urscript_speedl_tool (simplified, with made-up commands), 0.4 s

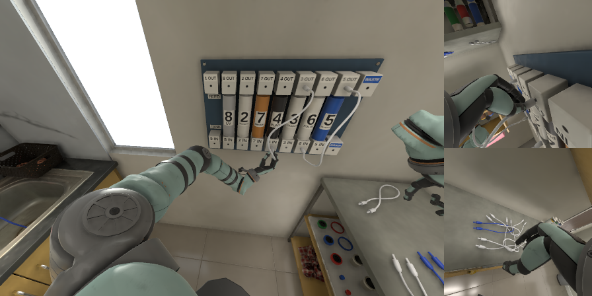R 497 343 207, 3 100 3, 67 0 -74, 27, tips 13 12 104, 13 66 106, 6 37 62. L 218 435 528, 28 -82 50, -96 -28 7, 0, tips 10 -34 104, 17 -46 104, 3 -48 107. Base. Head 40 36. Camera 1508, -1 61 80, 100 2 0

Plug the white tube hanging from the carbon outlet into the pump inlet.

right: speedl(in_tool([0.001, -0.001, 0.000, 0.00, 0.00, 0.00]), a=5)
right: rq_move(168)
right: set_thumb([0.000, 0.000, 0.000])
right: set_index([0.000, 0.000, 0.000])
right: set_middle([0.000, 0.000, 0.000])
left: speedl(in_tool([0.001, 0.000, 0.000, 0.00, 0.00, 0.00]), a=5)
left: rq_move(173)
left: set_thumb([-0.001, 0.045, 0.004])
left: set_index([0.003, -0.027, 0.002])
left: set_middle([-0.001, -0.039, 0.002])
set_base([0.000, 0.000, 0.000])
set_head([0.00, 0.00])
